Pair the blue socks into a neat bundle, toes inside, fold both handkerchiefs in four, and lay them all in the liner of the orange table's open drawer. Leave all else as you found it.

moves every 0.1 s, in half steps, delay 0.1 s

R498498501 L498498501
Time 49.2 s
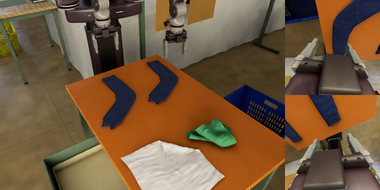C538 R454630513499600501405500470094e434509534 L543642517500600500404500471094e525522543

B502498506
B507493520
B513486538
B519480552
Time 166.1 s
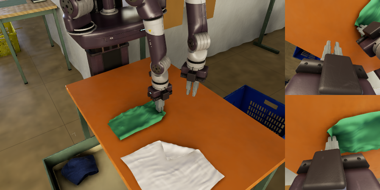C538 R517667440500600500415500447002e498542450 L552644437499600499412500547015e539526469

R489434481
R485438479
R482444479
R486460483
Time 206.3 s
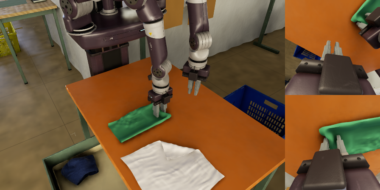C538 R517670435498600499419498442029e499546446 L554644439500600500412500547015e540527471

hold
R498512504502500499495
hold
R498512504502500499495
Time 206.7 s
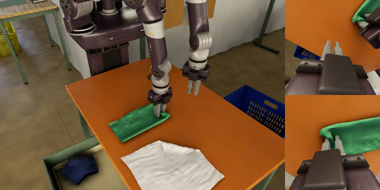C538 R517670435499600500419499442020e499546446 L554644439500600500412500547015e540527471

hold
R498512504502500499495
hold
R495512504502500499496
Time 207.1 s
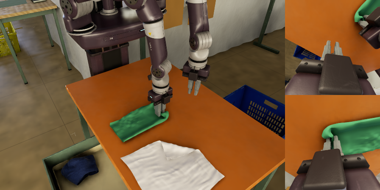C538 R517670435499600500419499442012e499546446 L554644439500600500412500547015e540527471

hold
R495512504501500502497
hold
R495512504500500500497
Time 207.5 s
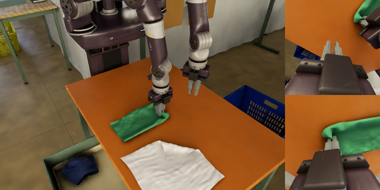C538 R517670435499600500419499442004e499546446 L554644439500600500412500547015e540527471

hold
hold
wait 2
R485484497502500499504
R475456489
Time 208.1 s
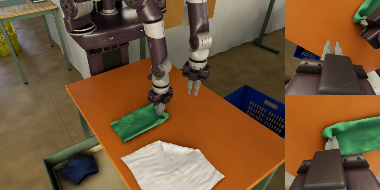C538 R517670435499600500419499442003e499546446 L554644439500600500412500547015e540527471

R468432477
R458428472500500500500
R449438467505500496500
R444450461508500494500
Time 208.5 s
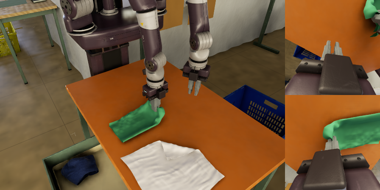C538 R511658431501600500419501442003e493534443 L554644438500600500412500547015e540527471

R438464455511500488500
R437476454514500483500
R434492453516500479500
R436504455517498477500
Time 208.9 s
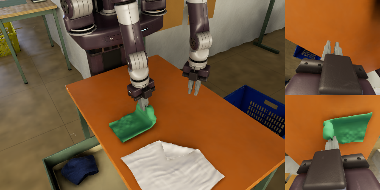C538 R499650422509599508419513443003e478527435 L554644438500600500412500547015e540527471

R442516460519498473500
R450524466521498472500
R457532471519500470500
R464534476518500472500
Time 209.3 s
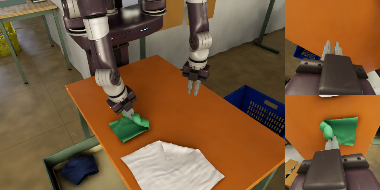C538 R487653413528593523424536446003e460535424 L554644439500600500412500547015e540527471

R469536479518500472500
R473538484519500473500
R478538487518500475500
R484534490516502479500
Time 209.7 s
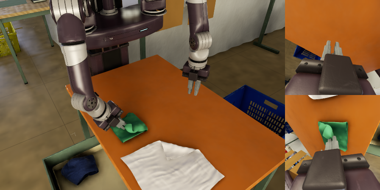C538 R480661408546581536434558453003e448550415 L554644438500600500412500547015e540527471

R490520495508502488500
hold
hold
R501498504
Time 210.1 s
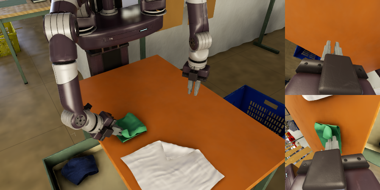C538 R478666406555573541440568458003e442561412 L554644438500600500412500547015e540527471

hold
hold
hold
R503498503
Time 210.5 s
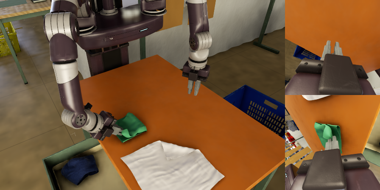C538 R478666406554573541440568458003e443561412 L554644438500600500412500547015e540527471

hold
hold
hold
R500498503500500500527
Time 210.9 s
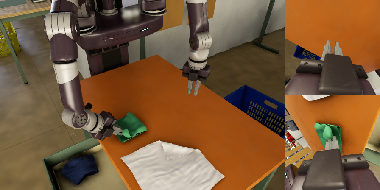C538 R478666407554573541440568458003e443561412 L554644438500600500412500547015e540527471

hold
hold
hold
R500502503498500501500
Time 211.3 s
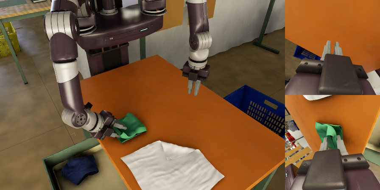C538 R478665407555573541440568458029e443560412 L554644439500600500412500547015e540527471

R500500503490500513500
R500498503482500525500
R501498502476500531500
R501500502475500532500
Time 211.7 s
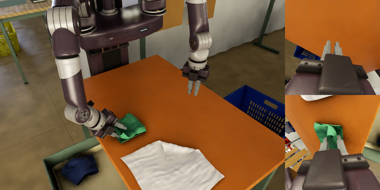C538 R478666407545582534433557452030e448553415 L554644438500600500412500547015e540527471

R498502501475500532500
R498502501477500532500
R497504500477500532500
R497506500477500532500
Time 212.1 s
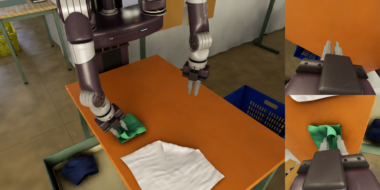C538 R478666406527594520424534445030e455547418 L554644438500600500412500547015e540527471

R493506498477500532500
R488504495476500531500
R471500478483500520500
R452494462491500511500e484494472 Le502502499
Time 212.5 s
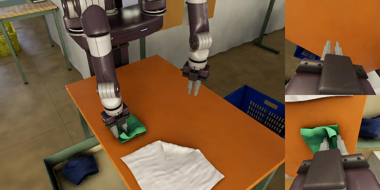C538 R476668405503600502419504441030e465542419 L554644438500600500412500547015e540527471

R454468468
R480436488
R517438520
R548462551501496502500
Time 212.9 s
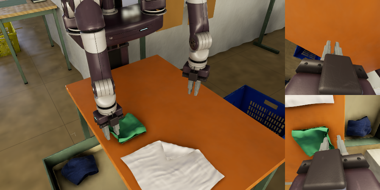C538 R469661399501600500419501441030e462536418 L553644438500600500412500547015e540527471

R566482565501494502500
R568488565 L501500502
R566494565500496500500
R566496565502496499500
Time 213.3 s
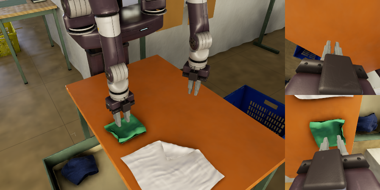C538 R483655412500600500421499439030e475530428 L554645438500600500412500547015e540527471

R560504559
R551514548
R533514530
hold
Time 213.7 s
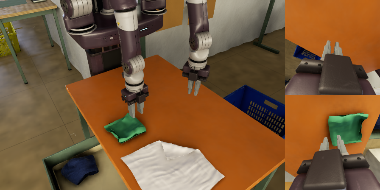C538 R494657422500600500422500438030e482531434 L554644439500600500412500547015e540527471

hold
hold
hold
hold
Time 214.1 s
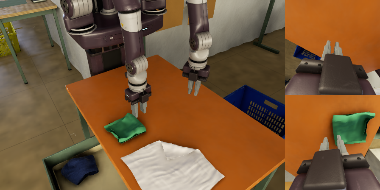C538 R495657423500600501421500438030e484532434 L554645438500600500412500547015e540527471

R493518495495504504503
R484534487494508508500
R484540487495508507500
R489536491495508504500
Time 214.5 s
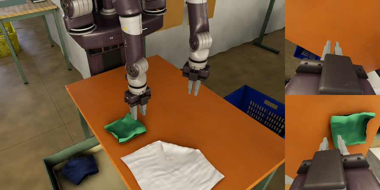C538 R494661422497600499420497440033e484536434 L554644439500600500412500547015e540527471

R492532496
R496526501
R498520501
R500514500
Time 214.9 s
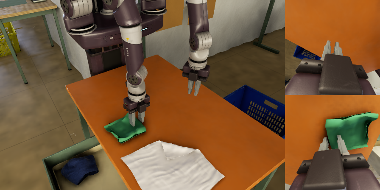C538 R492669420495600497418494443033e484543433 L554644438500600500412500547015e540527471

R498508501
hold
hold
R498508501498500501495
